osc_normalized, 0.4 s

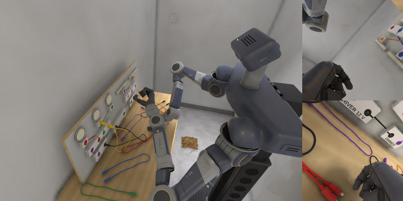R 413 -202 18, -6 -13 -99, 92 -40 -1, 11, tips 17 28 107, 18 65 107, 6 44 74, -10 40 66, -22 39 59. L 524 -76 386, 92 -35 19, 36 93 0, 11, tips 17 -29 106, 18 -66 108, 7 -43 74, -10 -40 66, -21 -39 59. Base. Camera 302 626 878, 16 -79 -59, -98 -21 2

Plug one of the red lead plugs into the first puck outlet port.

[0.000, 0.002, -0.122, 0.000, 0.000, 0.000, 0.77, 0.000, 0.000, 0.000, 0.000, 0.000, 0.000, 0.000, 0.000, 0.000, 0.000, 0.000, 0.000, 0.000, 0.000, 0.000, 0.000, -0.002, 0.000, 0.000, 0.000, 0.000, 0.78, 0.000, 0.000, 0.000, 0.000, 0.000, 0.000, 0.000, 0.000, 0.000, 0.000, 0.000, 0.000, 0.000, 0.000, 0.000, 0.000, 0.000, 0.000]
